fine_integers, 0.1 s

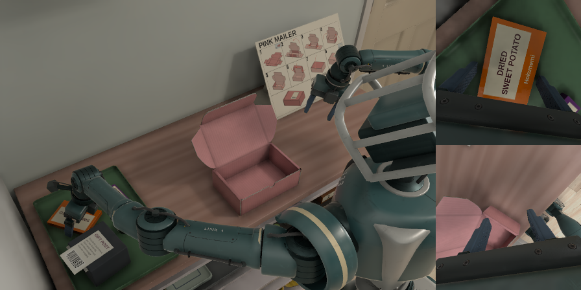R 442 -210 201, 20 14 -97, -71 -66 -24, 65. L 628 539 22, 29 20 -94, 61 -79 2, 106. Base. Camera -245 635 1021, 61 -41 -68, -56 -83 0
44198,-20988,20123,-26821,11729,-1965,6493,62757,53938,2216,-28410,-9723,-5256,10600,0,0,0

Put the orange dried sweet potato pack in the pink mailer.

44201,-20980,20119,-26822,11729,-1963,6493,62754,53954,2238,-28363,-9822,-5242,10385,-2,3,1
